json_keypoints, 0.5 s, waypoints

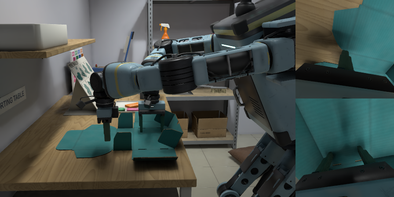R 446 -77 15, 0 0 -100, 100 2 0, 78. L 611 109 53, -3 0 -100, 3 -100 0, 0. Base. Camera 476 1060 439, -1 -97 -25, -100 1 -1
{"right": {"points": [445.8, -77.5, 134.9, 397.0, -77.9, 14.8, 494.7, -76.0, 14.9]}, "left": {"points": [614.4, 108.5, 173.2, 611.4, 98.8, 53.2, 610.8, 118.8, 53.3]}, "base": [0.0, 0.0, 0.000]}

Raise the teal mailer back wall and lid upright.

{"right": {"points": [445.7, -77.9, 127.0, 397.2, -78.0, 6.9, 494.9, -75.9, 7.2]}, "left": {"points": [603.7, 110.8, 176.0, 600.6, 101.3, 56.0, 600.2, 121.3, 56.1]}, "base": [0.0, -0.1, 0.000]}
